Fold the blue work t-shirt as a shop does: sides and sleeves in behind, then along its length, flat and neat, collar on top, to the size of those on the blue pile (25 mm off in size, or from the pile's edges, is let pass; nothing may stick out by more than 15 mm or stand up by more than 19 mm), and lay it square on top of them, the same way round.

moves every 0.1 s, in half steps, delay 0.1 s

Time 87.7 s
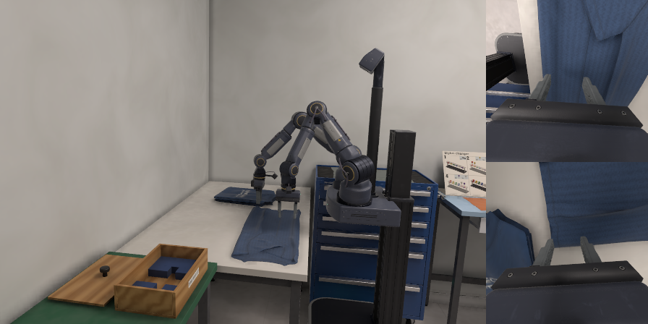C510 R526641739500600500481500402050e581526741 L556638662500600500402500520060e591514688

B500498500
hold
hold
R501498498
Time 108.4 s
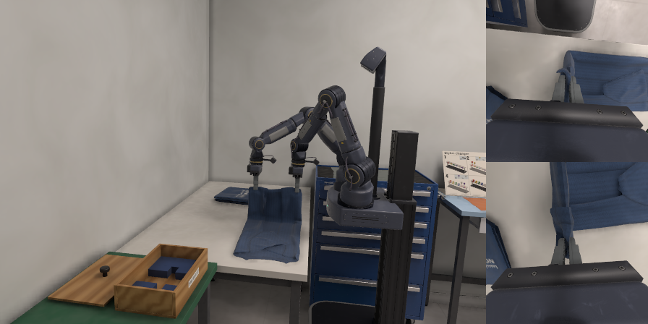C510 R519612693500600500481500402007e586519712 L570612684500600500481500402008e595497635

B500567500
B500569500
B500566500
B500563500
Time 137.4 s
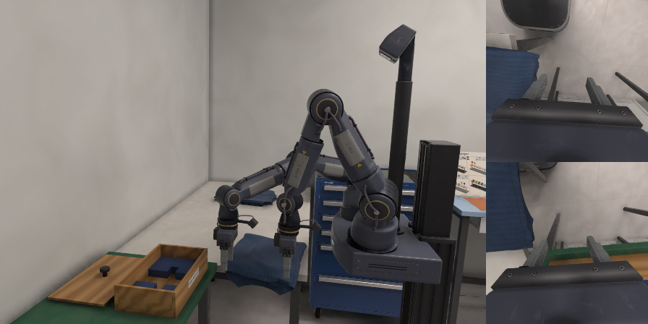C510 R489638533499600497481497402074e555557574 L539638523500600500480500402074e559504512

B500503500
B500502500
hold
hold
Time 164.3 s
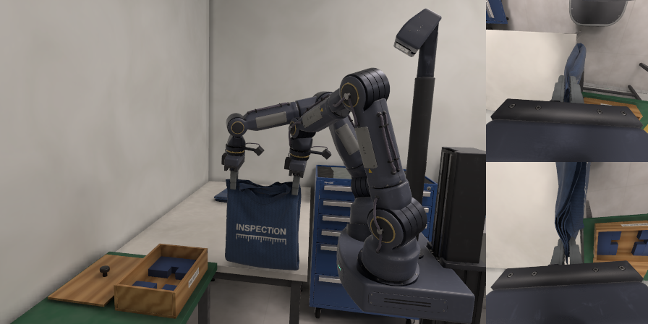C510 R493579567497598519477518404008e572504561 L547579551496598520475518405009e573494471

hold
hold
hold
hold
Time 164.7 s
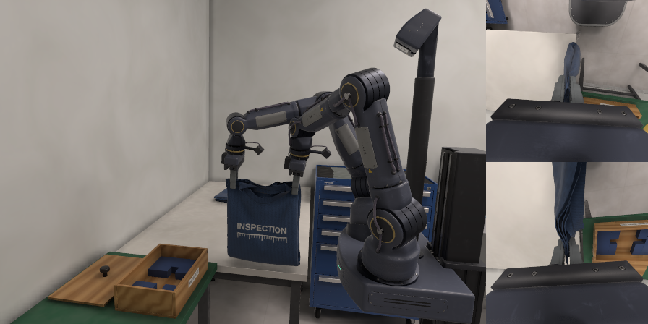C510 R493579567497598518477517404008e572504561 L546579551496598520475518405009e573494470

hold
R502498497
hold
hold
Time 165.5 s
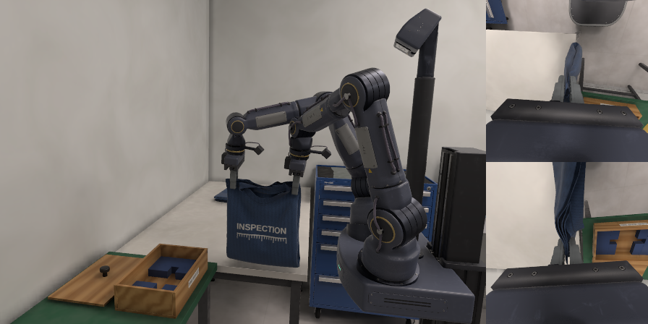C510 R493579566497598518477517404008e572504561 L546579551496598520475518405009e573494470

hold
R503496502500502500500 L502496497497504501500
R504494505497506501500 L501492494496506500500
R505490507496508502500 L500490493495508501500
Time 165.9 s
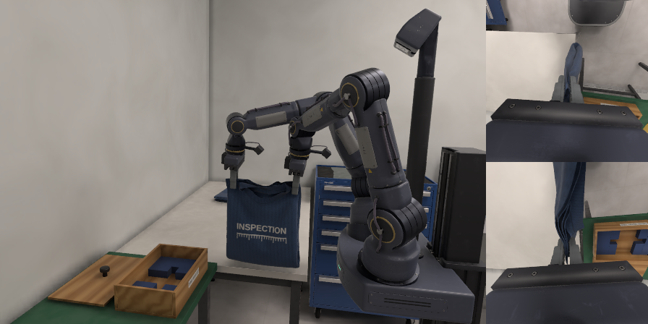C510 R493578567497598518476517404008e572504561 L546579551497598519473517405009e573494470

R505488507496510502500 L498490492495508501500
R507486508495510501500 L497488489494510503500
R506486510494512503500 L498486487494512503500
R506486513493514505500 L496486486493514505500
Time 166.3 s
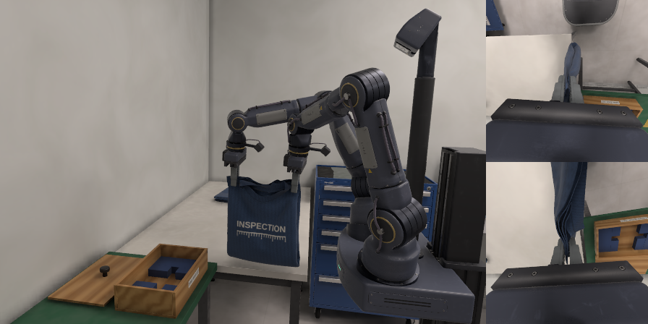C510 R494576568497599515469513406008e573503563 L546577549497599516467514407009e573494470

R506484513491516504500 L496486486491516504500
R507482516491518504500 L494484487491518504500
R509482517491518504500 L492482486490518506500
R511482518490520506500 L491482483489520507500
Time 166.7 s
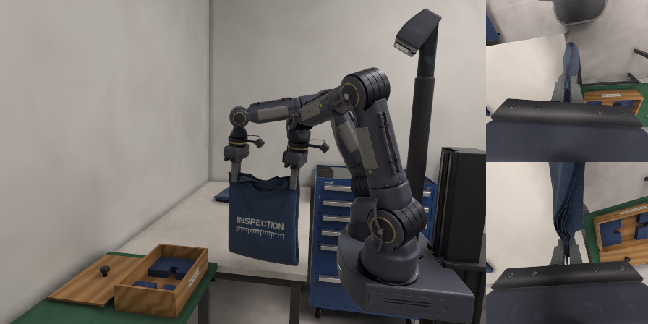C510 R495573571496599510458507410008e575502566 L544574546496599511457508410009e573494470

R512480519490522506500 L491482483489522507500
R512484519491522508500 L491484483489524507500
R512484519491522508500 L487484483489524507500
R515486518491522508500 L487486483489522507500
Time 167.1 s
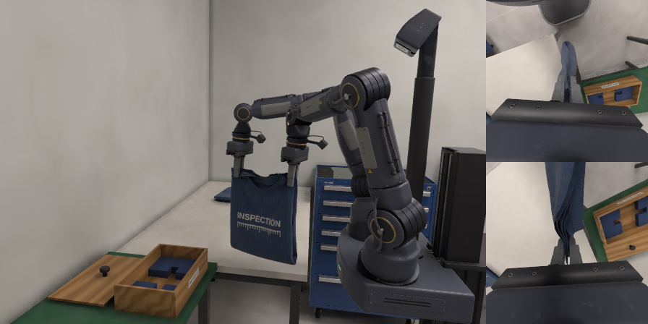C510 R497570575492600503445498417008e579500569 L542570543492600504443499418008e573494469

R515488518491524508500 L484490484490524510500
R515490518490524510500 L485492486490524510500
R515490518490524510500 L485490486490524510500
R517492519490522510500 L484490488490524510500
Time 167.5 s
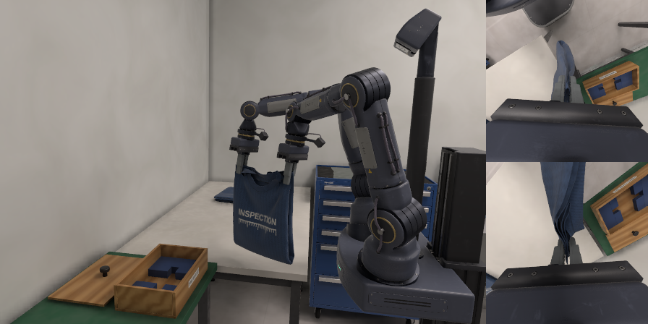C510 R499568579486599498432489428008e584497573 L538568540486599499430489429008e573494469

R517492519491522511500 L483492490491524511500
R517492519491524511500 L483494493493522512500
R517492519492524509500 L482494494493524512500
R518492520494522510500e534490508 L481494496493524512500
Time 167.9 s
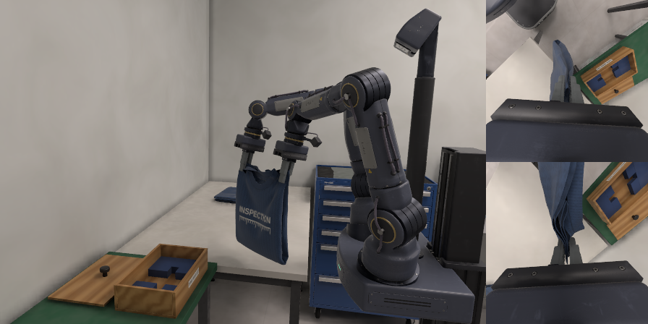C510 R503567584478597494422479441008e591495577 L534567538478598496421480442008e573494469

R518494520493522512500 L480494498493524512500
R519494518493522512500 L480494498492522514500
R519494518495524513500 L479494500494524515500
R519494518496524514500 L478494501494524515500
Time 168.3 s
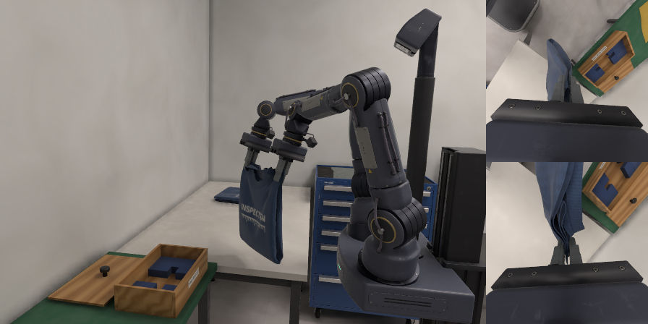C510 R506566588469595494416470455008e599493580 L530566538469595495415470457008e573494469

R519494518495524513500 L478494501495524513500
R519494518495522513500 L479496504495522513500
R519494518496522514500 L478496506496524514500
R519496518496522514500 L477496508496524514500
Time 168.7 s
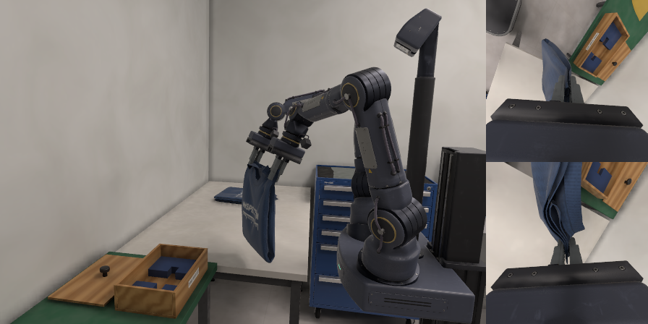C510 R509565592459591497413460470008e608492584 L525566539460592497412461472008e573494469

R521496519498524515500 L477494508498524515500
R521494519498524515500 L477496512498522515500
R521494519498524515500 L478496515498522515500
R519496523499522513500 L476496518498524515500
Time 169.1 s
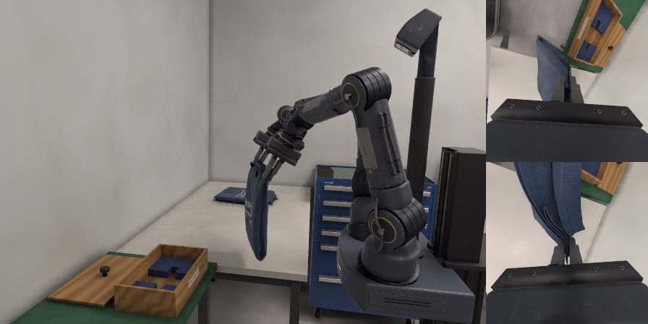C510 R513565596450587503414451486008e617493590 L520565542451587503413452487008e573494468

R519496523501522514500 L476496521500524516500
R517496522501522514500 L478496522500522516500
R517496522501522514500 L480496523500522516500
R516496521501520514500 L480496523501520514500
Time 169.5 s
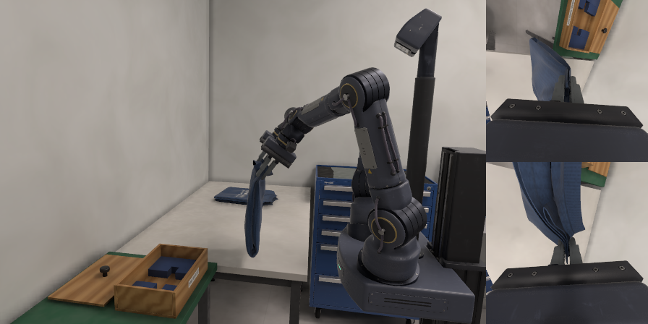C510 R516564601443582510418443497008e625496598 L515565546444582510417444500008e572494468

R515496518501518514500 L480498523502520513500
R515496518500518512500 L482498522503518511500
R513498517501516510500 L483496520503516511500
R511496513502514508500 L485496517501514510500
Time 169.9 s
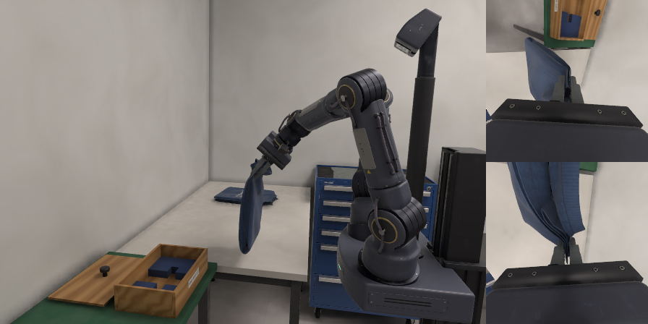C510 R519564606438576519424435509008e631499603 L510564552439577520424436511008e571495469

R512498511502512508500 L488496516501512510500
R510496510502512508500 L489498515502512508500
R508498509503510506500 L492498514502510508500
R506496506501508505500 L493498512501508505500
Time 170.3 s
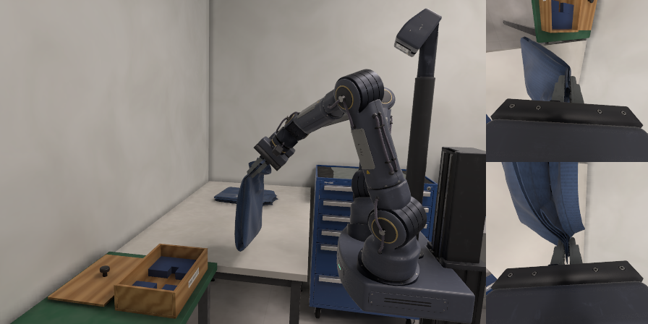C510 R521564609435572526429431514008e634500604 L507564555437573526429432516008e570495470

R506498506500506504500 L495498509501506505500
R505498503501504503500 L498496503
hold
hold
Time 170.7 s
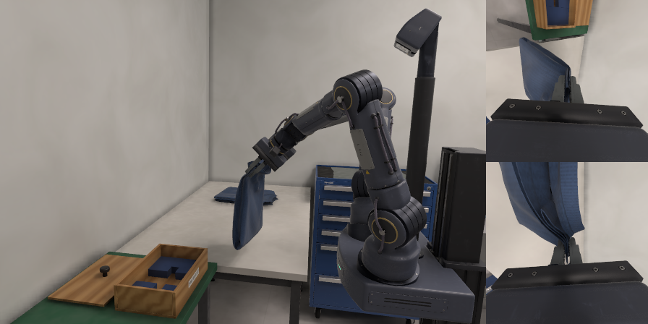C510 R522564610435570528431429516008e635500605 L506564557436571529431430518008e569495471

L501498498
hold
hold
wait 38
B500498500
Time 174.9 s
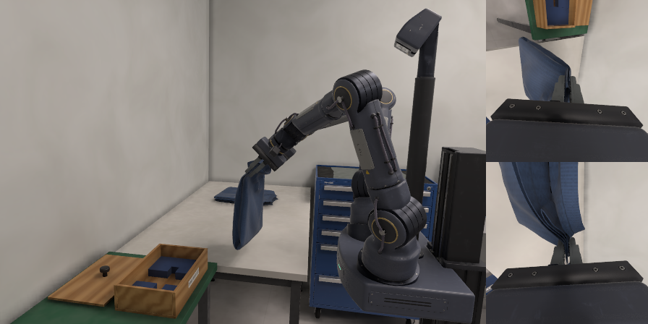C510 R522564610435570528431429516008e634500604 L506564557435571529431430518008e569495471

B499490500
B497476500
B495461500
B493450500
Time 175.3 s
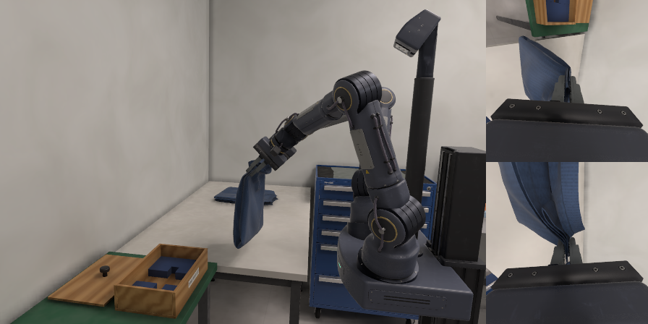C510 R523563615435570529431430516008e636500609 L508564562436571529431430518008e570495475

B492443500
B492439500
B493439500
B493446500
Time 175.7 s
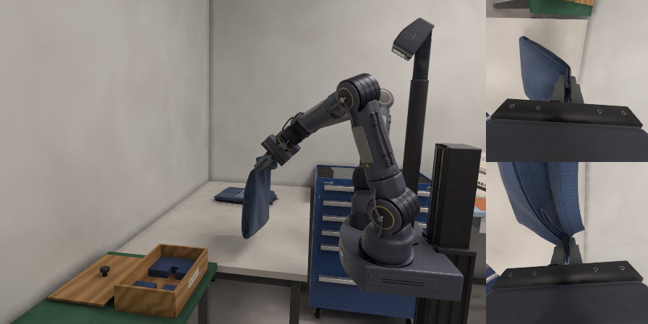C510 R532564639435570529431429516008e643500630 L516564586435571529431430518008e578495497

B494456500
B496470500
B498484500
B500493500
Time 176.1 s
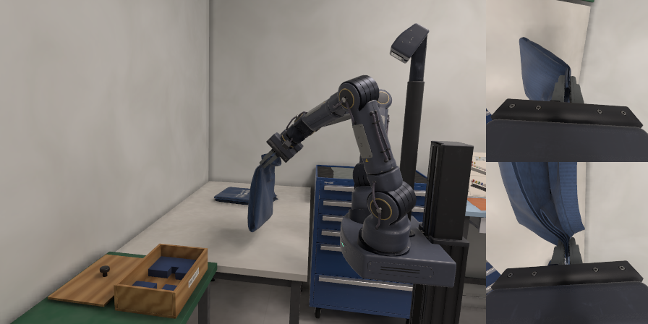C510 R537564655435570528431429516008e649500648 L521564602435571528431430518008e583495514

B503492500
B505484500
B507475500
B509466500
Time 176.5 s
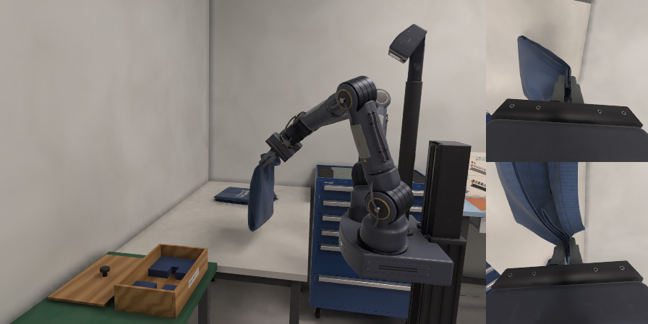C510 R536564658435570529431429516008e649500652 L520564606436571529431430518008e583495519

B512460501
B514453501
B516448500
B517442500
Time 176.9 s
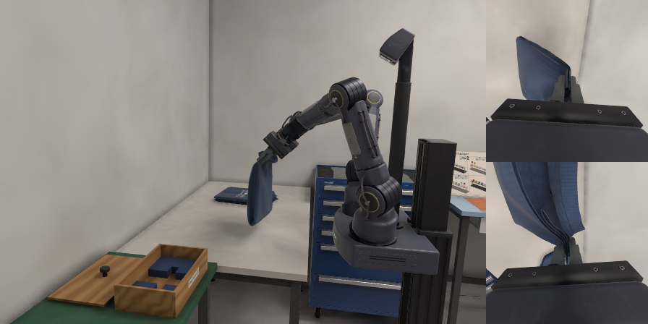C510 R534564677435570529431429516008e647500669 L518564624435571529431430518008e582495536

B518438500
B519433501
B520431500
B521428500
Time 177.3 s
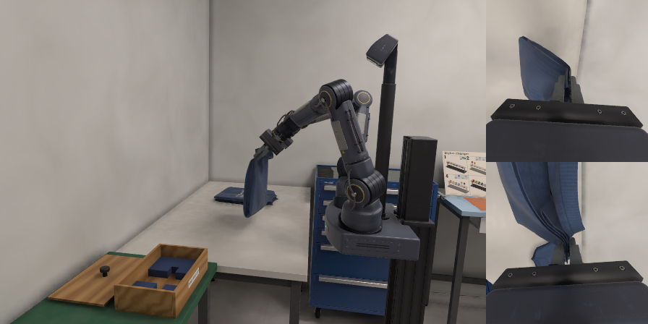C510 R532564703435570528431429516008e644500695 L516564651435571529431430518008e579495561

B520429500
B520429501
B520429501
B520430500
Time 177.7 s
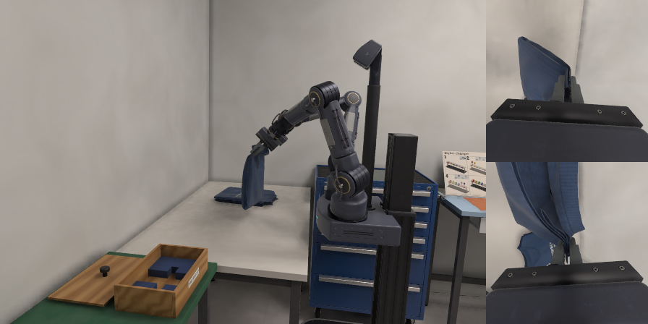C510 R529564734435570528431429516008e642500726 L513564682435571528431430518008e577495592

B520432500
B519437500
B518441501
B515447500
